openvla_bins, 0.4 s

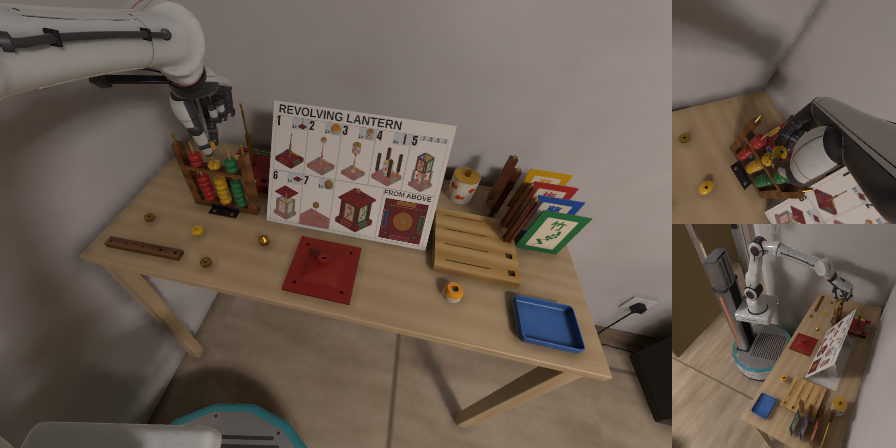R -293 -185 699, -2 65 76, -23 -74 63, 19, tips 21 45 176, 34 85 178, 9 85 177, -14 58 82, -31 58 74. Camera 622, 3 -66 -75

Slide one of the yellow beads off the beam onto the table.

129 111 105 128 128 128 7 128 128 128 128 128 128 128 128 128 127 130 127 128 128 128
